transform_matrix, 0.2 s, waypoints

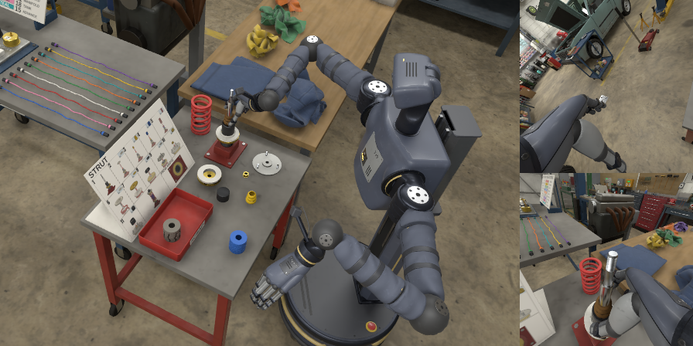R 536 -355 199, 50 3 -87, 6 -100 0, 74, tips 15 2 124, 24 91 126, 7 92 125, -10 40 66, -21 39 59. L 470 430 345, 0 0 -100, -91 -42 0, 96, tips 15 12 123, 21 -106 124, 4 -106 125, -13 -107 122, -28 -104 102. Base. Camera 694 1038 1512, -14 -64 -76, -99 8 11
right matrix: 0.866 0.064 0.496 0.536 0.055 -0.998 0.033 -0.355 0.497 -0.001 -0.867 0.199; gripper: 0.074; thumb: 0.015 0.002 0.124; index: 0.024 0.091 0.126; middle: 0.007 0.092 0.125; ring: -0.010 0.040 0.066; little: -0.021 0.039 0.059
left matrix: 0.424 -0.906 0.000 0.470 -0.906 -0.424 -0.003 0.430 0.003 0.001 -1.000 0.345; gripper: 0.096; thumb: 0.015 0.012 0.123; index: 0.021 -0.106 0.124; middle: 0.004 -0.106 0.125; ring: -0.013 -0.107 0.122; little: -0.028 -0.104 0.102
base: 0.000 0.000 0.000

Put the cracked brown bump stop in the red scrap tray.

right matrix: 0.865 0.066 0.497 0.536 0.056 -0.998 0.035 -0.355 0.498 -0.002 -0.867 0.195; thumb: 0.016 0.002 0.125; index: 0.024 0.091 0.125
